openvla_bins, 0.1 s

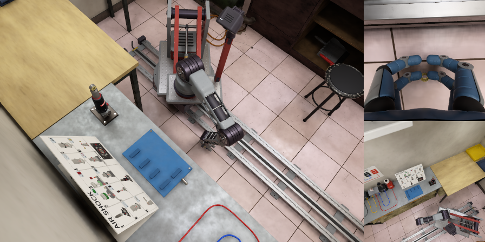R 194 183 2024, 10 29 95, 71 65 -27, 8, tips 18 -12 131, 18 12 130, -18 13 131, -18 -13 131. Base. Camera 1907, 6 -43 -90

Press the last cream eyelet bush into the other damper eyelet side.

128 129 129 122 122 130 17 128 128 128 128 128 128 128 128 128 128 128 128 128 128 128
